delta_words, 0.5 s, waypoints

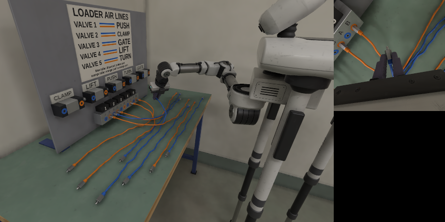R -57 399 1008, -23 87 43, 88 -1 48, 14. Base. Camera 503, 1 44 90, 100 -2 0

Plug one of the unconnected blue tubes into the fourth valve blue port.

R left 108 down 5 near 50 ccw 36 tipleft 1 close 14 B500500500
